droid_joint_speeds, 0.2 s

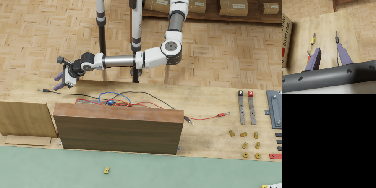R joints 50 86 96 89 98 38 -6, 81 -669 113, -51 -50 -70, -70 71 0, 44. Torso joints 680. Base. Camera 1041 -1205 1596, -36 43 -83, 74 67 3

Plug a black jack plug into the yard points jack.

[0.37, -0.37, 0.02, -0.53, -0.40, -0.08, 0.97, 0.60, 0.000, 0.000, 0.000, 0.00]
